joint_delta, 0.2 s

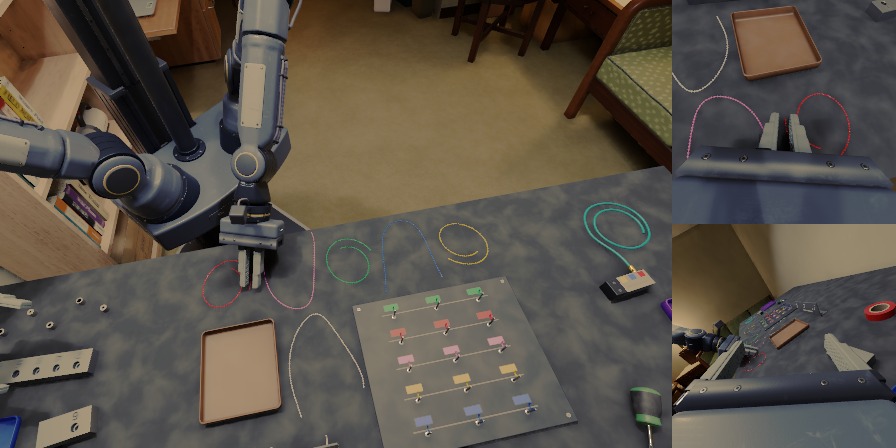R joints 95 18 14 102 64 98 64, 289 -498 954, 86 50 -7, 43 -80 -42, 110. L joints -35 45 6 107 62 -2 91, 432 -181 836, 35 -61 -71, -87 -50 0, 14. Torso joints 391. Camera 781 -297 1467, -39 42 -82, 77 63 -5

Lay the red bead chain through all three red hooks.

L499502498499500501500492
